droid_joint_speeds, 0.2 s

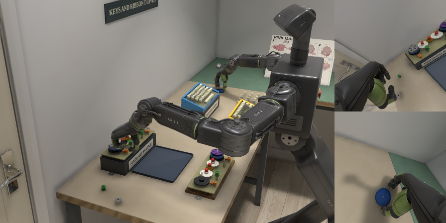R joints 55 65 -59 43 70 -43 21, 510 -698 851, 1 0 -100, 76 -64 1, 59, tips 16 10 125, 24 84 126, 6 84 125, -10 40 66, -21 39 60. L joints 83 79 -78 92 80 -58 16, 516 466 1003, 1 -1 -100, -100 -2 -1, 8, tips 17 -30 107, 18 -64 108, 6 -43 74, -10 -40 66, -21 -39 60. Torso joints 424. Base. Camera -91 1473 1687, 37 -83 -41, -91 -41 0

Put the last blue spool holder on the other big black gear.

[-0.03, -0.07, 0.01, -0.08, 0.00, 0.06, -0.02, 0.39, 0.000, 0.000, 0.000, 0.000, 0.000, 0.000, 0.000, 0.000, 0.000, 0.000, 0.000, 0.000, 0.000, 0.000, 0.000, 0.00, 0.00, 0.00, 0.00, 0.00, 0.00, 0.00, 0.91, 0.000, 0.000, 0.000, 0.000, 0.000, 0.000, 0.000, 0.000, 0.000, 0.000, 0.000, 0.000, 0.000, 0.000, 0.000, 0.000, 0.000, 0.000, 0.00]
